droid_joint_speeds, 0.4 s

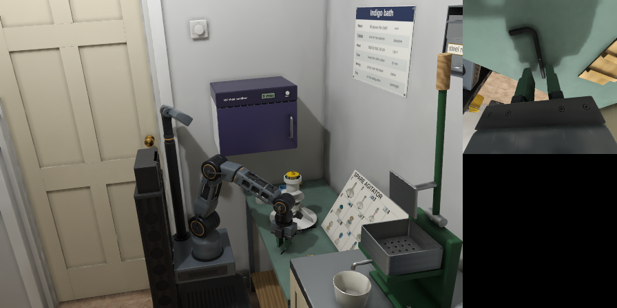R joints 42 11 102 -1 68 94, 367 -278 34, -3 0 -100, 71 -70 -2, 23. Torso joints 175. Base. Camera 8 -1577 963, 12 93 -36, 99 -15 -6

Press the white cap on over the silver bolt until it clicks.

[-0.07, -0.52, 0.37, 0.46, 0.15, -0.24, 0.54, 0.000, 0.000, 0.000, 0.000]
